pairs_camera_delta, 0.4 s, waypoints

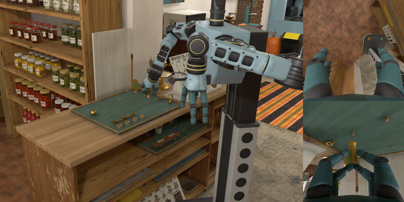R -20 -64 1937, -20 46 87, -96 10 -28, 14, tips 18 -16 130, 19 15 131, -19 5 128, -19 -6 128. L 137 34 1041, -1 93 37, -16 -37 92, 112, tips 19 66 131, 19 -66 131, -19 -66 131, -19 66 131. Base. Camera 751, 1 -93 -37

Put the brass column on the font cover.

R: position x=+5 y=-137 z=+50 rotation rx=+0.4 ry=+9.9 rz=+4.7 grip=-14 thumb thumb_x=+0 thumb_y=+11 thumb_z=-4 index index_x=+0 index_y=-19 index_z=-9 middle middle_x=+0 middle_y=-11 middle_z=-6 ring ring_x=+0 ring_y=+10 ring_z=-5 | L: rotation rx=+0.0 ry=+0.0 rz=+0.1 | base forward=+0 left=+0 turn_left=+0.0
